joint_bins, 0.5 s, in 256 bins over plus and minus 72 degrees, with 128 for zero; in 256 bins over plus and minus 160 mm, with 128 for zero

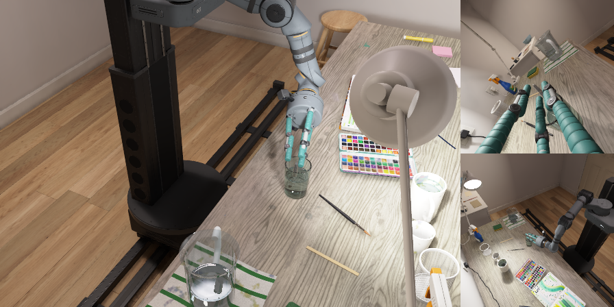R joints 50 -64 98 63 -114 91 -44, 611 -306 887, 25 -94 -24, -97 -25 -5, 29. Torso joints 865. Base. Camera 912 -1254 1674, -36 69 -62, 89 46 0

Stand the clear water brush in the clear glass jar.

130 117 114 143 134 131 129 85 128 128 128 128
